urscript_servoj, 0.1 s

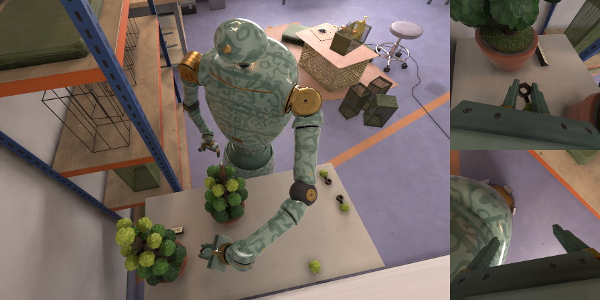R joints 3 24 -83 41 -16 -19 -71, 27 -284 339, 0 1 -100, -1 -100 -1, 110. L joints 66 25 -55 58 115 -71 136, 654 114 793, 19 -71 -68, -96 -27 0, 24. Torso joints 246. Base. Camera 726 303 1715, -46 -31 -83, -49 87 -5
servoj([0.0518, 0.4215, -1.4515, 0.7217, -0.2788, -0.3380, -1.2377]) # right
rq_move(0) # right
servoj([1.1570, 0.4431, -0.9561, 1.0143, 1.9997, -1.2379, 2.3818]) # left
rq_move(199) # left
set_torso([0.246])
set_base([0.000, 0.000, 0.0000])

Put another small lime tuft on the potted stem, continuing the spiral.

servoj([1.1646, 0.4466, -0.9566, 1.0207, 2.0023, -1.2445, 2.3928]) # left
rq_move(217) # left
